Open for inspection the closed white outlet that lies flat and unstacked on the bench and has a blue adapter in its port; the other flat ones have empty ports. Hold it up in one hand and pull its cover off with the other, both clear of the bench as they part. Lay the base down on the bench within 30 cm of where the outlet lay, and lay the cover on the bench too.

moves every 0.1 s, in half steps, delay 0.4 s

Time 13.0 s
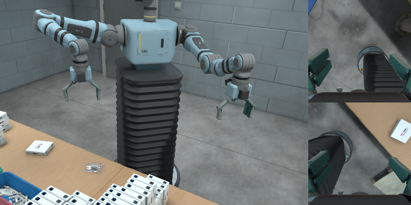C526 R425623506500600500404500471120e380548541 L584624480500600500404500471120e567585534

hold
R499500498
R492502486494504502500
R479506465487512502500
R466510443479520505500
R450514425472530509500
R432516411464542512500e487590510
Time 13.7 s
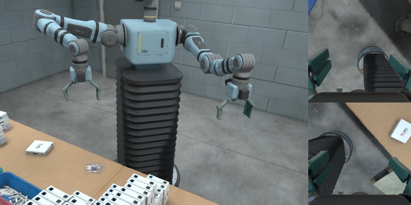C526 R425624505500600500404499471120e380549541 L584624480500600500404500471120e567585534

R419518403458554514500e490620513 Le500500500
R403526405455568516500
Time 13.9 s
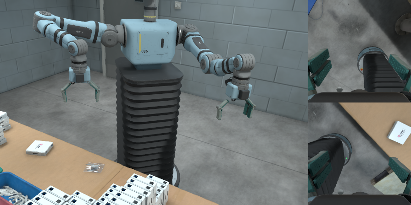C526 R423624501499600494403498476120e379554542 L584624480500600500404500471120e567585534

R396536420457580517500
R397544442460590517500
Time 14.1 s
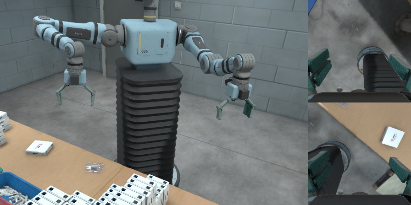C526 R417626493495599485401493488120e377562543 L584624480500600500404500471120e567585534

R407556469464598519500
R428566496470600520500
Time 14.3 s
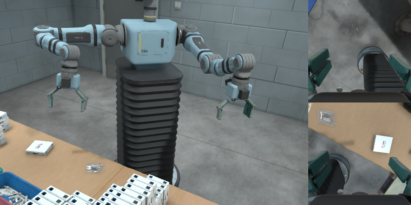C526 R408628483487595473401489509120e377575544 L584624480500600500404500471120e567585534

R452574513473596520500
R474574519477590522500
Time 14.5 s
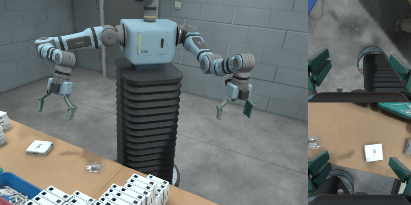C526 R398632475474591467409488539120e381589544 L583624480500600500404500471120e567585534

R500568520481576524500
R523558521485562526500
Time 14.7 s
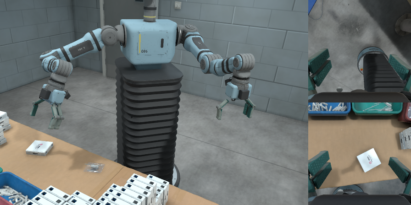C526 R389638473459586469428490568120e388603543 L583624480500600500404500471120e567585534

R538546521490548527500
R548534522493536525500
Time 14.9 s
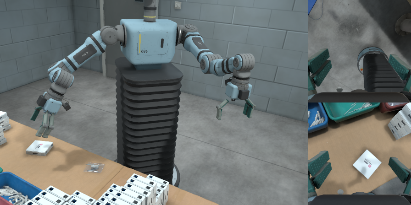C526 R384646474445581479456493589120e398614541 L583624480500600500404500471120e567585534

R551522519495526524500
R544512512497518520500
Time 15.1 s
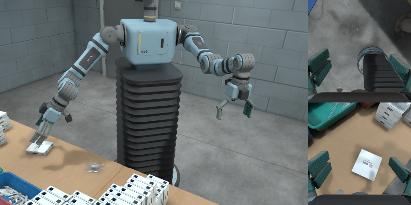C526 R384653476435576490481496598120e410622538 L583624480500600500404500471120e567585534

R533506508498512514500
R521502505500506507500
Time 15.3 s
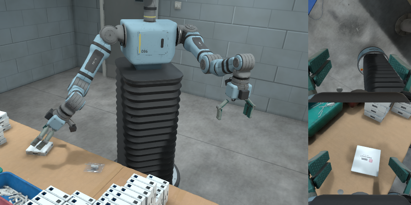C526 R388657478428570500497497600120e420626536 L583624480500600500404500471120e567585534

hold
hold
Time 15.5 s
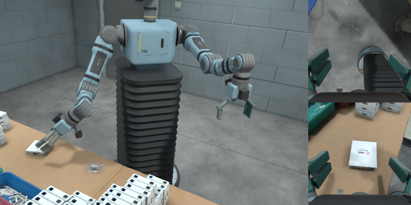C526 R393659480423564505506499600120e428628536 L584624480500600500404500471120e567585534

hold
R488510501500500500483
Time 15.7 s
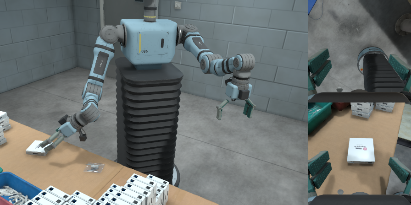C526 R396659480421561508510500600120e431629535 L584624480500600500404500471120e567585534

R478520504
R464532505
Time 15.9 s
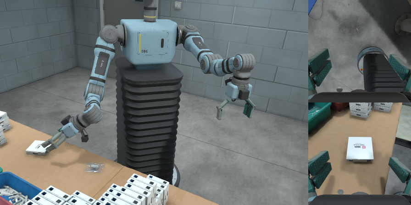C526 R397659481421560508510500600120e431629535 L584624480500600500404500471120e567585534

R455540506
R459534505
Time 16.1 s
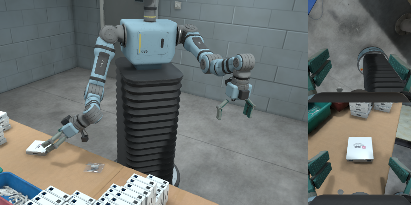C526 R397660481421560508510500600120e431629535 L583624480500600500404500471120e567585534

R474522505
R487508502
